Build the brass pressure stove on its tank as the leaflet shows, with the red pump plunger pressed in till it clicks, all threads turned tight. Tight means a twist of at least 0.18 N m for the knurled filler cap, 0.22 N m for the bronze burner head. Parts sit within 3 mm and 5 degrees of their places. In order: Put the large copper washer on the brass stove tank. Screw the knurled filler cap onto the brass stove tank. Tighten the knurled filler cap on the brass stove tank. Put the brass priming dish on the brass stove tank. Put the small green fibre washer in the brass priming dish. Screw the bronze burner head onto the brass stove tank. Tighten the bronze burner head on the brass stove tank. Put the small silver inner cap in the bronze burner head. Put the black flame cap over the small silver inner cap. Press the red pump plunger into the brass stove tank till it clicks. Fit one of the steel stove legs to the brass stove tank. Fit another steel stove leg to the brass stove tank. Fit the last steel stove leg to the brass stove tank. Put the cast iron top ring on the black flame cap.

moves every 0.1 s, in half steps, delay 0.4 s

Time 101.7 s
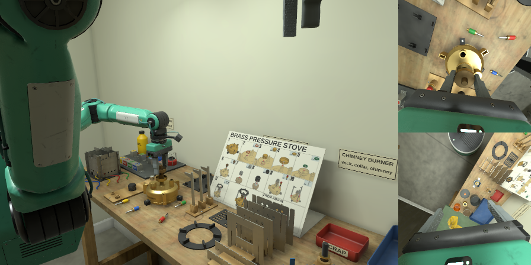C514 R537491358500600501510499600110e461479325 L458609524499600500438500421045e376548569

L500500502500582498500
L500500502500556498500
L500500502500542498500
L500500502500538498500
L500500502500538498500
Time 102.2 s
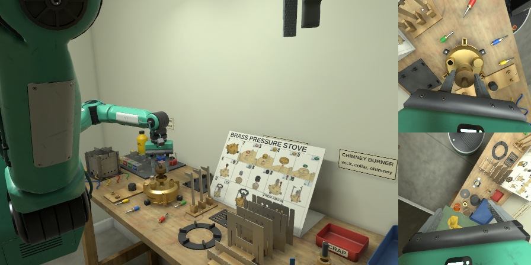C514 R537491358500600501510499600110e461479325 L458609524499600501400499503045e376550569

L500500502500538498500
L500500502500538498500
L500500502500538498500
L500500502500538498500e502498498
L500500502500538498500
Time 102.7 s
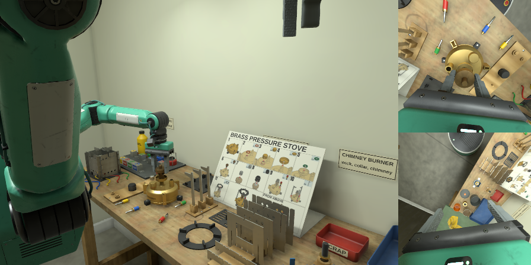C514 R537491358500600501510499600110e461479325 L458609524499600501409499541045e376551569

L498498500500498500500
hold
hold
hold
hold
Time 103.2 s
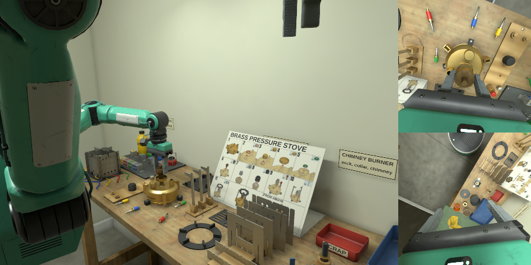C514 R537491358500600501510499600110e461479325 L458609525500600501425499566045e376551569

L496498499500498500510
L496498499500498500509
hold
hold
hold
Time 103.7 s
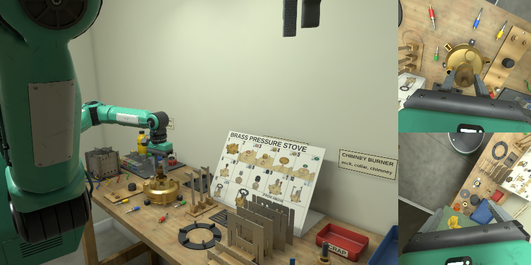C514 R537491358500600501510499600110e461479325 L458609525499600501421499561045e376551570

hold
L498488500
L498472498
L498452498
L498436502500498500500
L492430517500488500500
L485438536500472500495
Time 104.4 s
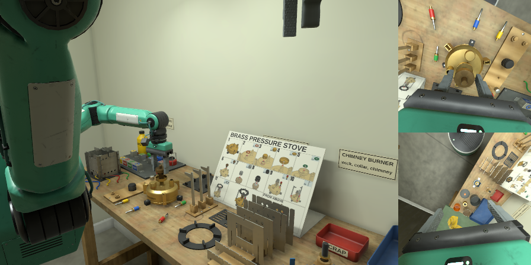C514 R537491358500600501510499600110e461479325 L458608525499600501420499560054e376551569

L472478566500450500500
L465520591500432500494e435510509
L460546604500424500500
L460552606500422500495
L460556604500422500500
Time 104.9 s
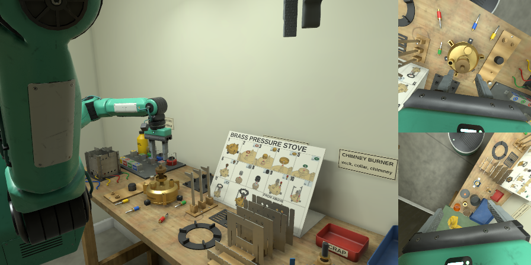C514 R537491358500600501510499600110e461479325 L457593528499600501415499552051e373545569

L461558600500424500497
L463562590500432500500
L470566578502442498500
L479570553502460498500e480520500
L488568530502476500500e492514500
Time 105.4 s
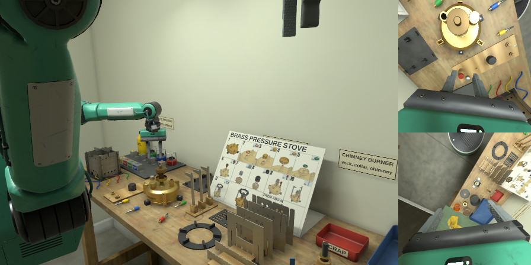C514 R537491358500600501510499600110e461479325 L447604554499600500401499487040e355551571

L493550513500488500500
L497530504
L500512500
L498506498
L498502498
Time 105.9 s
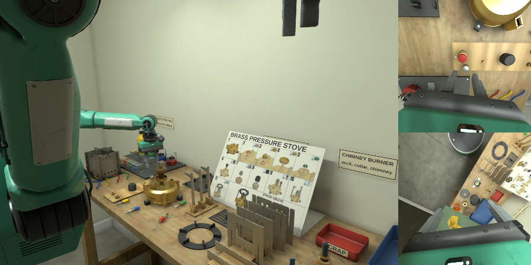C514 R537491358501600501510499600110e461479324 L440622572500600500417500445037e347557571

hold
hold
hold
hold
L495508497
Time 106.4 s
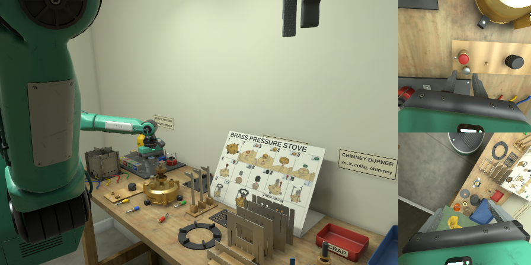C514 R537491358500600501510499600110e461479325 L440627573500600500418500443037e347559571

L491520496
L491530496
L495532497
L496530497
L498524498
L500512500
hold
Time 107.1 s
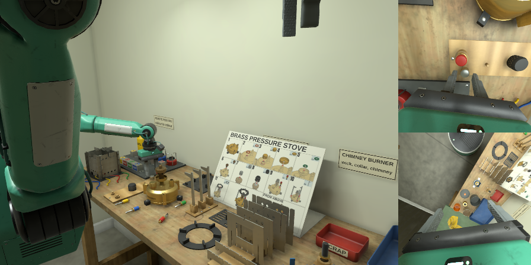C514 R537491358500600501510499600110e461479325 L439631572500600500418500443037e347560571

hold
L498498498502500498477
hold
hold
hold
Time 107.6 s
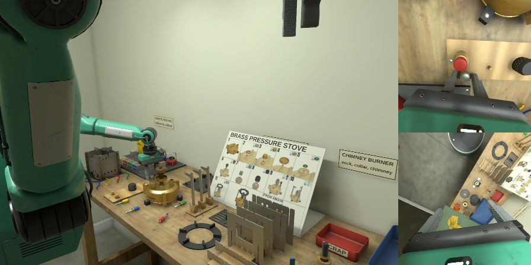C514 R537491358500600501510499600110e461479325 L439636572500600500418500443037e347562571

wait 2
L498484500
L498468498
L501444494
L503426486
L509414475e508470500
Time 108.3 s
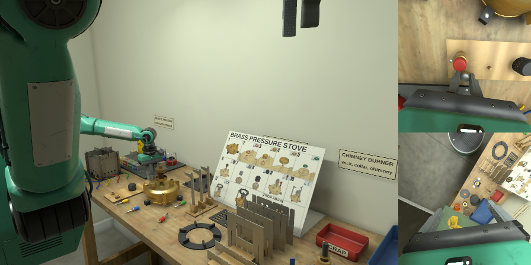C514 R537491358500600501510499600110e461479325 L439636572500600501418501443022e347562571

L514412460
L523416439500502502500
L531422421
L538430406
L542438394500502500500e568466498
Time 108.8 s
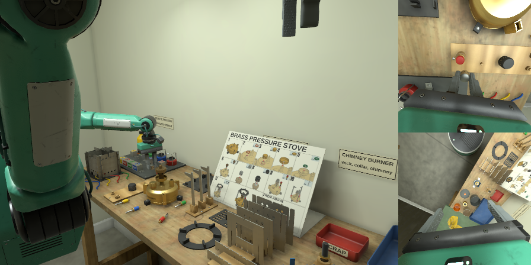C514 R537491358500600500510499600110e461479325 L440619569501600501418501443022e346558571

L543442388e577460493
L543446390500502500500e580460490
L539464400e578470487
L531484419498502500500
L518506451
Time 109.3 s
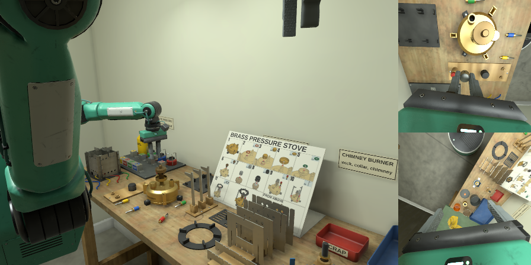C514 R537491358500600500510500600110e461479325 L450600546500600501417501444022e358550571

L506518481
L498516498
L496508499
L498502500
hold
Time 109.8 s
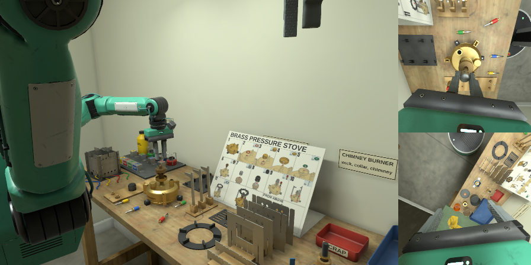C514 R537491358500600501510499600110e461479325 L459595525500600501416501445022e375543568

L498500500
hold
hold
hold
L498500500
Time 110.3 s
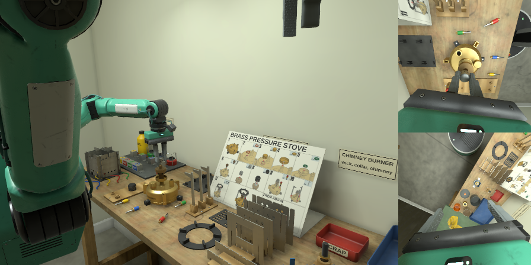C514 R537491358500600501510499600110e461479325 L459597525500600501416500445022e376544569

L496502499
L494506499502500500500
L494510499
L494510499
L496510499
L496510499
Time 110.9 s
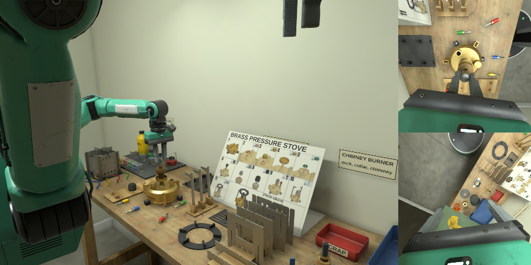C514 R537491358500600501510499600110e461479325 L458598525500600501416501445022e376544569

L498510500
L498510500
L498510500
L498510500
L498508500
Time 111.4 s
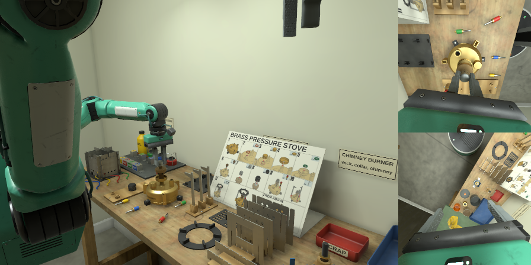C514 R537491358500600501510499600110e461479325 L458601525500600502416501445022e375546569

L498506500
hold
hold
hold
L498498500
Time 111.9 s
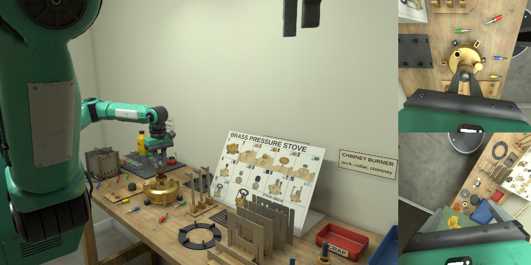C514 R537491358500600501510499600110e461479325 L458604525500600502416501445022e376547569

hold
hold
hold
L498498500500500500510
L498498500500500500509
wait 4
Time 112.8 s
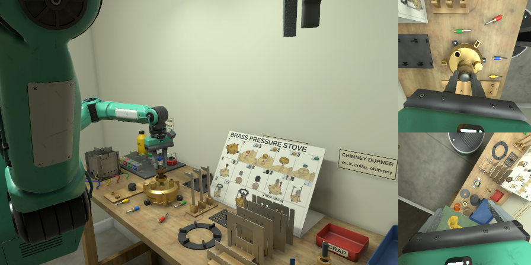C514 R537491358500600501510499600110e461479325 L458603525500600502416501445032e376547569

L496490499
L496476501
L493454503
L487440505500500498504
L460456518
L432488535500500500506
L415526546
L408552551498498500505e392534507
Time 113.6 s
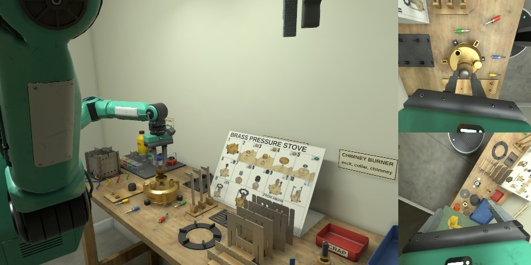C514 R537491358500600501510499600110e461479325 L457599525500600502416501445031e375545569

L406564552
L410562549500498500503
L423566539500498502500
L436572532
L457572522500498500500
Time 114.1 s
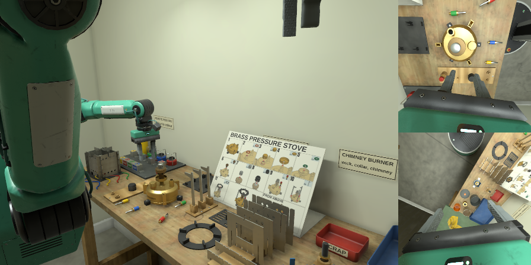C514 R537491358500600501510499600110e461479325 L441599534501600501416501445045e355549571

L472566515
L487548505
L496530501
L500514498
L498506498
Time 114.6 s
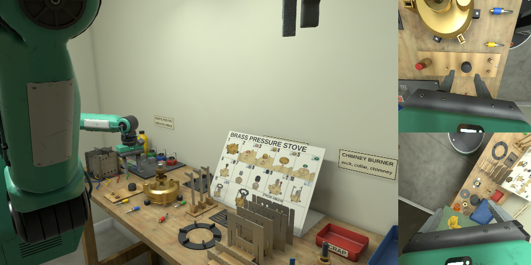C514 R537491358500600501510499600110e461479325 L422617544500600500417500444048e332558568

hold
hold
hold
hold
hold
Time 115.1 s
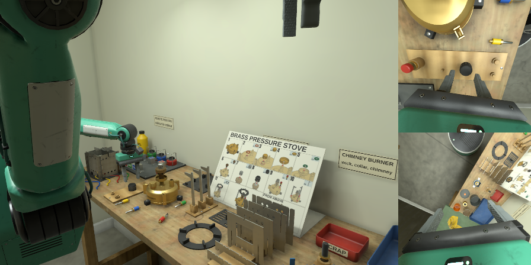C514 R537491358500600501510499600110e461479325 L421625545500600500417501444048e330561568

L499510496
L497520493500500502500
L497528493e505500503
L498532498e505500503
L498530498
L498524498
L498514498
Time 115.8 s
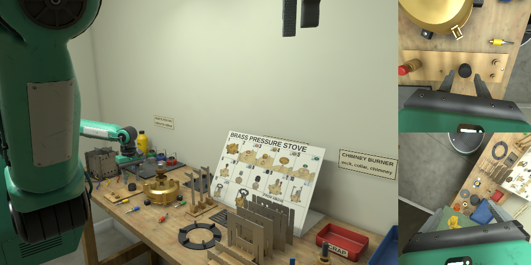C514 R537491358500600501510499600110e461479325 L421628545500600500417500444048e331561568

L498504500
hold
L498496500500500500479
hold
hold
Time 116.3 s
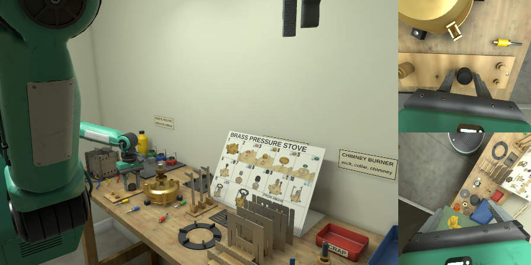C514 R537491358500600501510499600110e461479325 L421635544499600500417500444048e332562568

hold
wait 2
L498488498500500498490
L498472498
L502450498
L507432495
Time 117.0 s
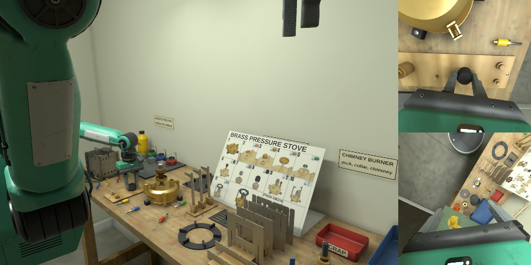C514 R537491358500600501510499600110e461479325 L420635544499600500417499444035e332562568

L517420489
L526418483
L539416477500502502500e553468511
L553418470e569460512
L572422460500502500500e592458511
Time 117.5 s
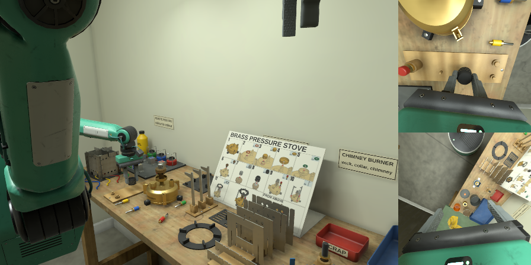C514 R537491358500600501510499600110e461479325 L421625544500600500417500444035e331560568

L583430454e607458506
L590434451500502500500e615456499
L590440451500504500500e612458492
L581460455
L565484462
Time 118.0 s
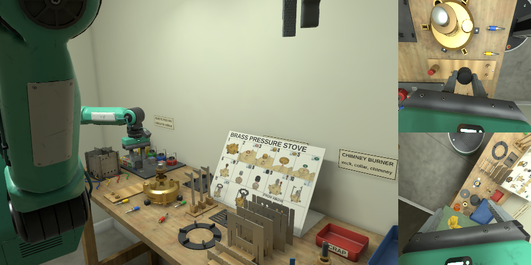C514 R537491358500600500510499600110e461479325 L434604538500600500417500444035e346552571

L535504479500500498500
L512514492
L500514500
L498508500
L498502500
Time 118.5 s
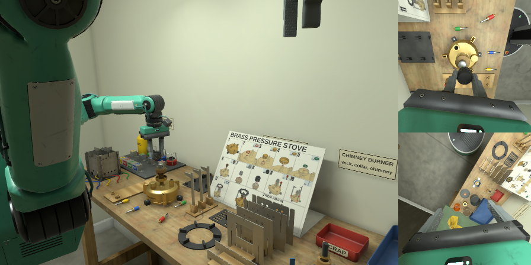C514 R537491358500600501510499600110e461479324 L456592526499600500416499446035e373543569

hold
hold
hold
hold
L496502499
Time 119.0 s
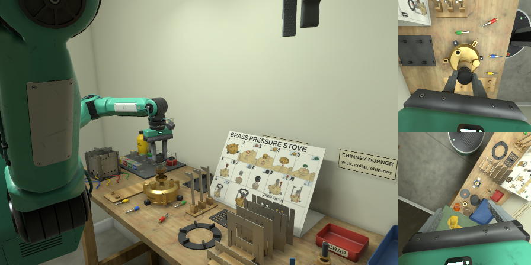C514 R537491358500600501510499600110e461479324 L458595525500600500416500446035e375544569

L498504500
L498508502
L498508502
L496510501
L498510500
L498510500
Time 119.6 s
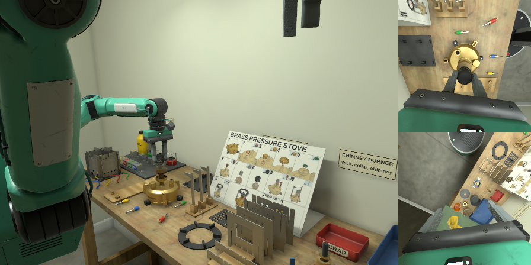C514 R537491358500600501510499600110e461479324 L458596525500600500416500446035e375544569

L498508500
L498508500
L498510500
L498510500
L496510499
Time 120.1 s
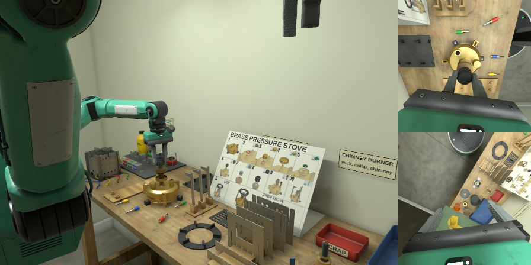C514 R537491358500600501510499600110e461479324 L458598525500600500416500446035e375546569

L496510499
L498508500
L498504500
L498502500
hold
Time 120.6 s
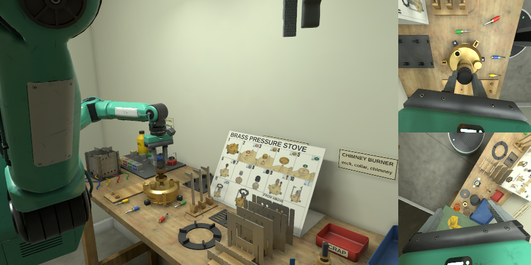C514 R537491358500600501510499600110e461479324 L458601525500600500416500446035e375547569

hold
L498498500
hold
hold
hold
L498498500500500500510
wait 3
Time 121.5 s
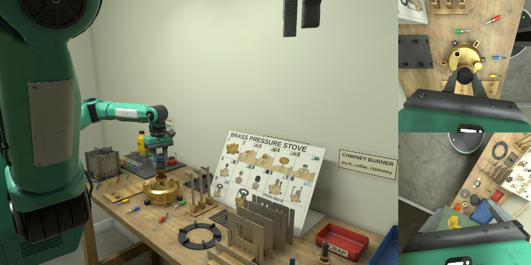C514 R537491358500600501510499600110e461479324 L458602525500600500416500446035e375547569

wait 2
L496488499
L496472501
L496450509
L493442523500496500496
L484470560500490500500
L476512597500486500497
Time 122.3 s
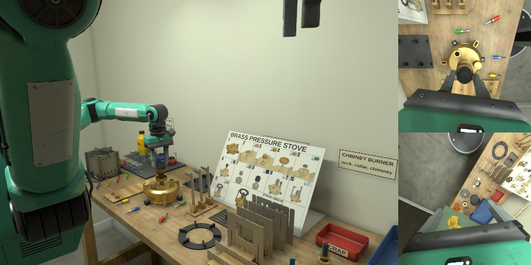C514 R537491358500600501510499600110e461479324 L458601525500600500416500446045e375547569

L472538617500484500500e439524510
L472548619500482500500
L474552609502484498500
L476558595502486498497
L484564568500490498500
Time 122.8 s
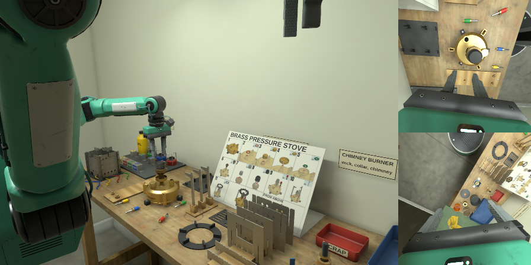C514 R537491358500600501510499600110e461479324 L454595540500600500420500440038e368546570

L490568541500494500500
L494554517
L499534506
L500516500
L498506498
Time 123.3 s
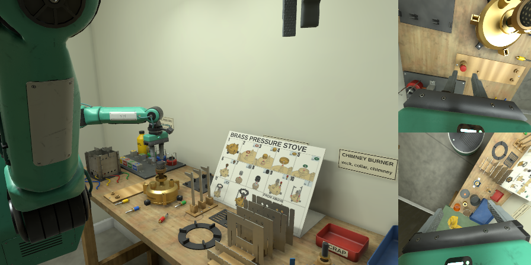C514 R537491358500600501510499600110e461479324 L449611564500600500428500431035e355554571

hold
hold
hold
hold
hold
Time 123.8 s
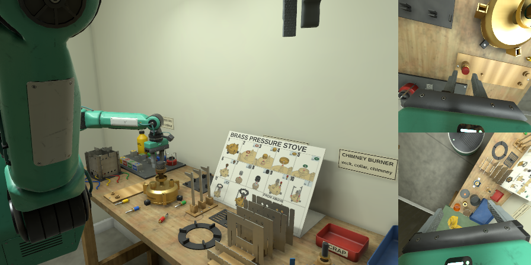C514 R537491358500600501510499600110e461479324 L449618566500600500428500430035e355557572

L498510498
L496520497e500498500
L496530497e502504500
L496532497500498498500e502510500
L498530498
L498524500
L498512500
hold
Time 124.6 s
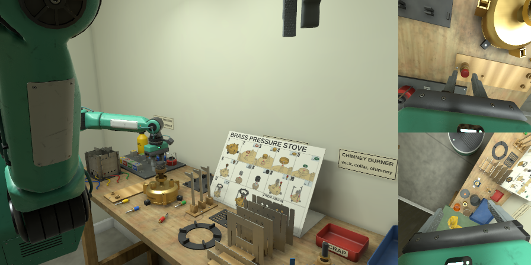C514 R537491358500600501510499600110e461479324 L448623566500600500428500430035e355558572

hold
L498498500500500500478
hold
hold
hold
hold
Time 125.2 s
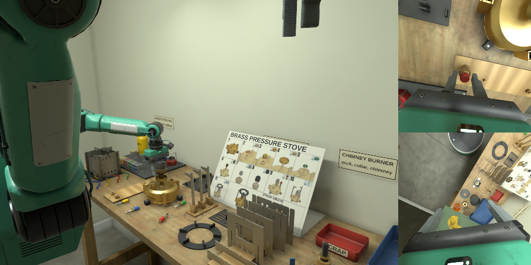C514 R537491358500600501510499600110e461479324 L448628565500600500429501430035e355560572

hold
L498488498500500500490
L498474498
L500452498
L500436498
L508426491500498500500
L519426479500494500500
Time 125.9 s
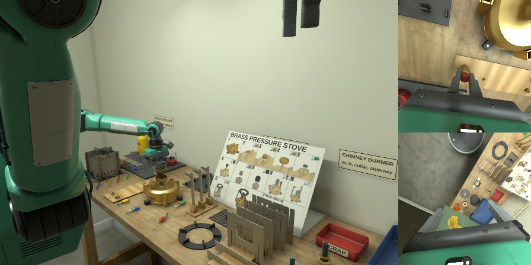C514 R537491358500600501510499600110e461479324 L448626565500600500429500430020e355559572

L539432461500486500500e546466497
L557442442500478500500
L570452427500474502500
L575462415500472502500
L564466407500470500500
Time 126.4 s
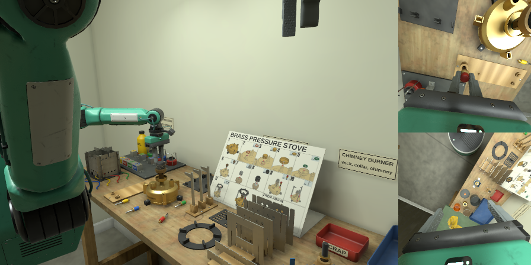C514 R536491358501600500510499600110e461479324 L451610563501600500431501428020e356555572

L547466399500468498500
L518474393500468498500e555474483
L495490395500470500500
L485518421500478500500
L489544453500488500500
